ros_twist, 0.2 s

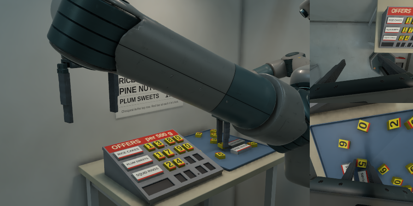R 553 -334 37, 1 0 -100, 90 -43 0, 39. L 500 417 336, 0 0 -100, 0 -100 0, 128. Base. Camera -121 850 510, 67 -72 -20, -73 -68 -2

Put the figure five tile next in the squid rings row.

right_twist: {linear: {x: -0.020, y: 0.122, z: 0.118}, angular: {x: -0.05, y: -0.14, z: 0.17}}
right_gripper: {position: 0.033}
left_twist: {linear: {x: 0.000, y: 0.000, z: 0.000}, angular: {x: 0.00, y: 0.00, z: 0.00}}
left_gripper: {position: 0.128}
cmd_vel: {linear: {x: 0.000, y: 0.000}, angular: {z: 0.00}}
